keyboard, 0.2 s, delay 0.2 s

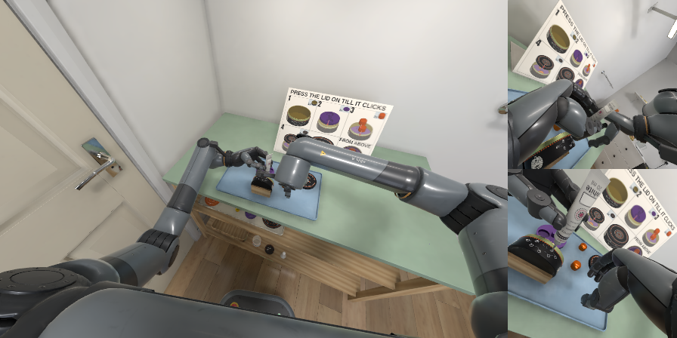R 135 518 352, 6 100 -7, 45 3 89, 36, tips 17 21 124, 26 73 125, 6 73 124, -13 40 67. L 44 444 407, 71 -5 -70, -70 1 -71, 14, tips 18 -30 123, 25 -61 125, 6 -60 124, -14 -43 56. Base. Camera 1401, 0 75 66, 100 0 0

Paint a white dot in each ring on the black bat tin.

L> d2 r2 x14
